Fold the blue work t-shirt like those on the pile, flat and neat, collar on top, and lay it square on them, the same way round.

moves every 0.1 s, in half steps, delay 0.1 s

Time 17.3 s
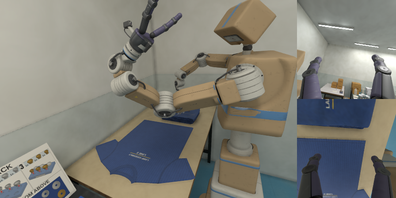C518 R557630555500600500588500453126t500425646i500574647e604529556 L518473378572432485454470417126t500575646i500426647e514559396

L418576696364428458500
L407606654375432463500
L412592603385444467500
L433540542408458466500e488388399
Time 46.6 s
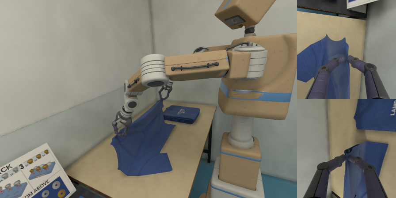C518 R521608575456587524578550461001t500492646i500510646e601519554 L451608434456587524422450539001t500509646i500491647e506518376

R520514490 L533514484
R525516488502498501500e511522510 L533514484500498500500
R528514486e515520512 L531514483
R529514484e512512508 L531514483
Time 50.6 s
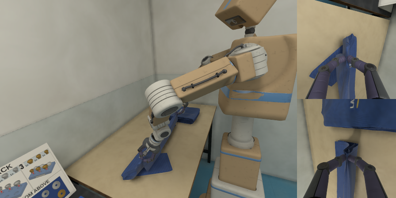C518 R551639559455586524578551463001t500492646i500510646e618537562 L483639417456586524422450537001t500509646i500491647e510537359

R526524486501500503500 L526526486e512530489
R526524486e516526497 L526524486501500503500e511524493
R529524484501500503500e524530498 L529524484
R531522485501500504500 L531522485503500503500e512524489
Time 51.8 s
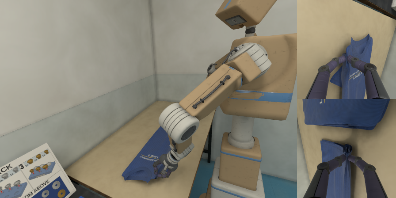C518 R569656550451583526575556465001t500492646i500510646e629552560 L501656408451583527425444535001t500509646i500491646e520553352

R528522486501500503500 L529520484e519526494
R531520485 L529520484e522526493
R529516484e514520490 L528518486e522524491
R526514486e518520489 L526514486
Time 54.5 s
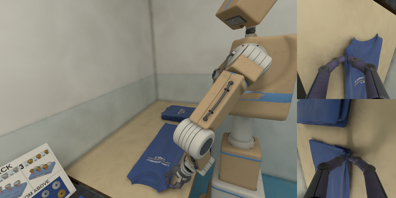C518 R582666543450582527575557465001t500492646i500510646e638562555 L514666401450582527425443535001t500509646i500491646e530565347

R508502494 L506500494
R508500496 L508500496
R507500498
hold
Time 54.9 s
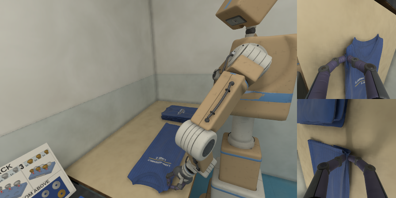C518 R583666542450582527575557465001t500492646i500510646e638562555 L515666400450582527426443535001t500509646i500491646e531565347

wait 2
Rt500524486
Rt500518490i500473485 Lt500482490i500526484
Rt500498497i500495496 Lt500501497i500504495
Rt500480500i500517500 Lt500519500i500482500
Rt500478500i500523501 Lt500523501i500476501
Rt500477501i500526502 Lt500523501i500473502
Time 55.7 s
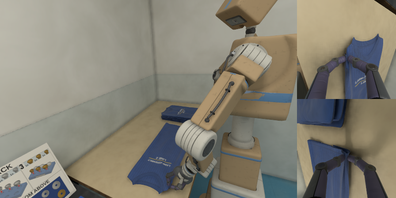C518 R584666542450582527575557465007t500487645i500510645e638563554 L515666400450582527426443535006t500513645i500490644e531565347

Rt500489500i500513501 Lt500511500i500486501
R503498499t500497500i500510501 Lt500503500
Ri500509501 Lt500499500i500493501
Ri500510501
Ri500511501 Li500492501
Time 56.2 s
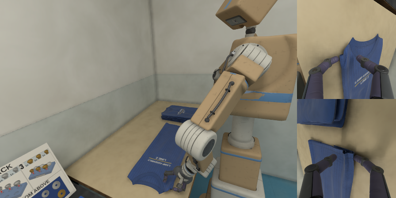C518 R583666543450582527574557465043t500467646i500527646e638562555 L515666400450582527426443535045t500533646i500472646e531565347

R505498498i500512501 L505498498i500491501
R505496498 L505496498i500490501
R505496498i500512502 L505494498i500490501
R508496496 L506494496
R508494496e513504498 L506494496i500493501
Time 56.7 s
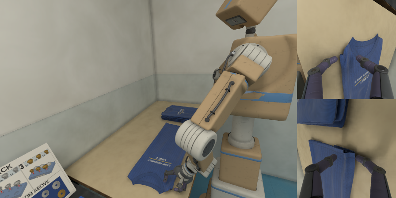C518 R584665542450582527574557465048t500467646i500532646e638562555 L516665400450582527426443535049t500533646i500467646e531565347

R508494496e518504498 L508494496
R510494495 L508494496i500496501
R510494495 L508492494i500498501
R510492495i500503500 L510490495i500499501
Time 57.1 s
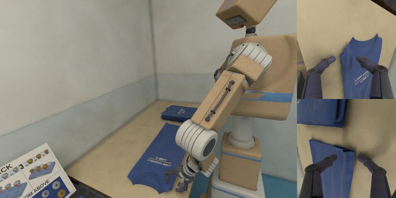C518 R585664542450582527575557465053t500467646i500537647e641562555 L517664399450582527426443535054t500533646i500463647e531564346

R511488493i500501500 L510488495i500504500
R513482494i500496500 L513484494i500505499
R515478493i500494499 L513480492i500505499
R515474493i500494499 L516472491e510496478
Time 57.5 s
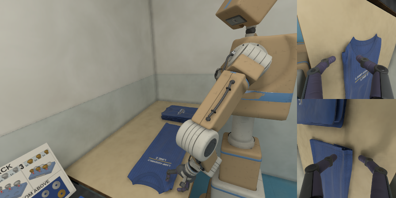C518 R587662541450582527575557465055t500467646i500539647e643561556 L519662398450582527426443535052t500533646i500465647e531564345

R515468493 L516466491e509494474
R513458492499500497500i500498500 L513458492499500497500
R510450495496500492500 L510452495496500492500
R503446497494500487500 L504446499494500487500
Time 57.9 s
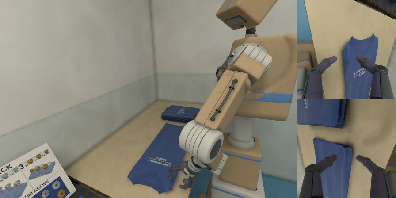C518 R590655539450583527575556465049t500467646i500533646e646558559 L522655396451583526425444535049t500533646i500467647e532561340

R501442498491500484500 L502442501493500485500
R497440501491500484500 L499440502493500485500
R495442502493500485500 L496442505493500485500
R494446504492500487500 L494446504493500485500
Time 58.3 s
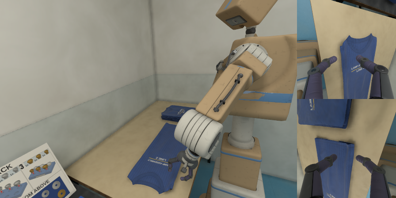C518 R590643539459589522580546462049t500467646i500533647e648547564 L522643397459589522420454538049t500533646i500467647e528550334

R491448508492502487500 L490448503492500487500
R491456508494502487500 L489456501493500489500
R494466506497500490500 L488466498494500492500
R496478505498500493500 L492478497496498494500
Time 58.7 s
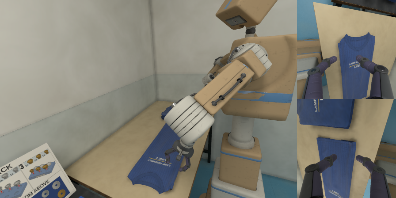C518 R588633540467593517584537460049t500467646i500532647e644540567 L520633398468593519416463540049t500533646i500467647e522542336

R499490502
hold
R503498499 L502498501498500499500
hold
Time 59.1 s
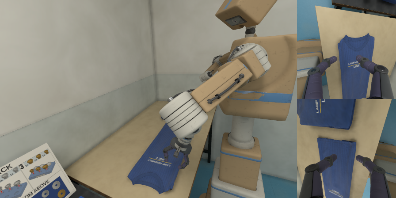C518 R587630541469594516585534460049t500467646i500532647e642538567 L519630398470594517415465540049t500533646i500467647e520541338

L501498498
hold
hold
B500497507
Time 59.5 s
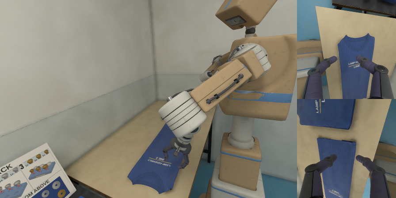C518 R587630541470594516585534460049t500467646i500532647e642538567 L519630398470594516415466540049t500533646i500467647e520541339

B501492521
B503485537
B504480550
B505476561
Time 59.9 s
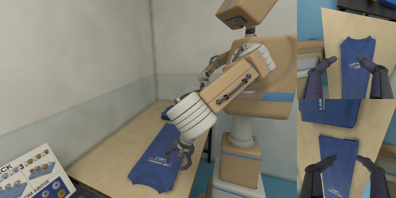C518 R580630542468594514588534467049t500467646i500532647e629538575 L524630394469594514412466533049t500533646i500467647e532541335

B505474566
B505474568
B506474567
B505476561
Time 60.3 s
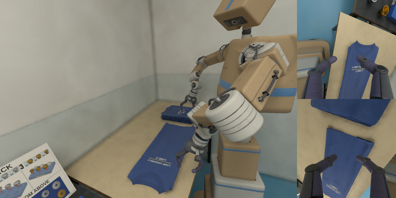C518 R565630544467594508592534483049t500467646i500532647e610538583 L535630388467594508408466517049t500533646i500467647e550541331

B504480551
B503485537
B502491522
hold
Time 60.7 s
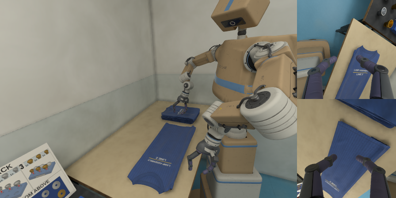C518 R551630543466594502594534497049t500467646i500532647e589538589 L545630385466594503406466503049t500533646i500467647e569541331

hold
hold
hold
hold
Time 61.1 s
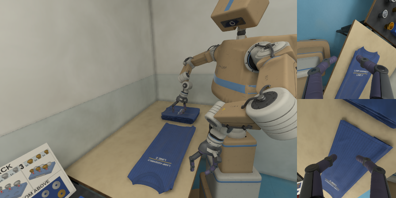C518 R549630542466594502594534499049t500467646i500532647e587538589 L546630384466594502406466501049t500533646i500467647e571541331

R500498500t500496500i500503500 L501496503t500504500i500497500
R499496497502498501500t500494500i500506500 L502496507502498501500t500506500i500495500
R496494492502496501500i500505500 L502494511502496501500t500505500i500495500
R493492489503494499500 L501494515503494499500
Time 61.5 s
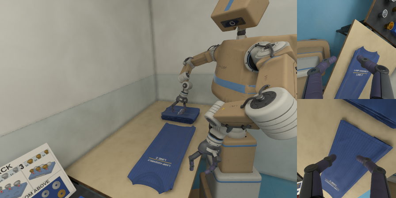C518 R549630542466594502594534500056t500463646i500536647e586538589 L546630385466594502406466500056t500537646i500465647e570541332

R487490487504492499500 L500492523504492499500
R484490484506490500500 L500490530504490499500
R483488481506488500500 L500488536506488500500
R479486480507488498500 L500486538507486498500
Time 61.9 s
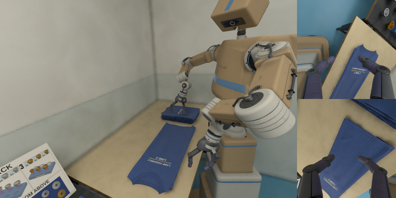C518 R546628539466594503594534506059t500462646i500537647e582538586 L546628390466594503406466494059t500538646i500463647e565542336

R477484475509486499500 L502486543507486498500
R476484473509484499500 L500484549509484499500e447494562
R472482471509482499500 L501482553509482499500e437480573
R471482469511482499500 L499482557509480499500e436472582
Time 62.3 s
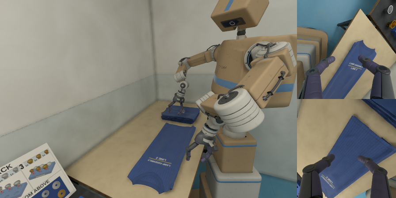C518 R541626534466594505593532518059t500462646i500537647e574537580 L546626399466594505407468482059t500538646i500462647e556543346

R469482466511480498500 L500482561511480498500e444462584
R468478464511480498500e452478450 L501480564511478498500e448458590
R468478464513478498500e451468445 L501478566511478498500e457456593
R466478463513478500500e454462442 L500478568511476498500e466454592
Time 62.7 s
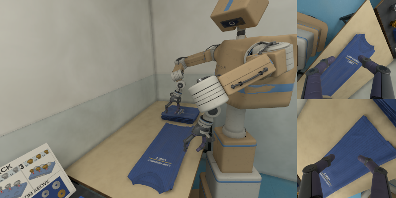C518 R533622527467594507589529534059t500462646i500537647e564534570 L545622413466594508411471466059t500538646i500462647e543536366

R463478460513476500500e459462441 L501478570513476498500e475450591
R464478462513476498500e466470444 L502478568513476498500e487458580
R465478460513476498500e470466441 L501476570513476498500e495462576
R465478460511478498500e473466442 L500478568513476498500e503468566
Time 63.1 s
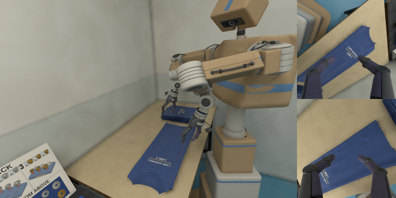C518 R525618519466593511582524552059t500462646i500537647e555527557 L544618428466593511418476448059t500538646i500462647e538526387

R463476460511478498500 L500478568513476498500e502478556
R464478462513478498500 L500478568513478498500e505476553
R464478462513478500500 L502478568513478498500e508472556
R468478464511478499500 L501478564511478498500e509480548
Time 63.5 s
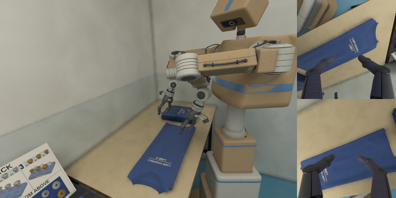C518 R515613510465593514570516569059t500462646i500537647e550520542 L543613445465593514430484431059t500538646i500462647e540518405

R471480467511480499500 L501480559511480498500e509490537
R471480467511480499500 L500480555511482498500
R473482467509480499500 L501482553511482499500
R474482470509484499500 L502484549511484499500
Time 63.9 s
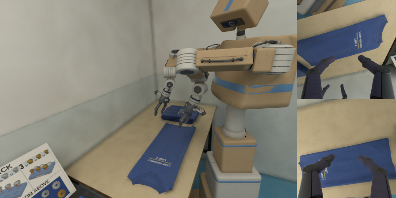C518 R509610504464592516560509579059t500462646i500537647e549518535 L543610457464592515440490421059t500538646i500462647e541516411

R477484475508486501500 L503486546509486499500
R481486476506486500500 L501486540509486499500
R484488480506486500500 L501486534506488500500
R485488482506490500500 L503488528506490500500
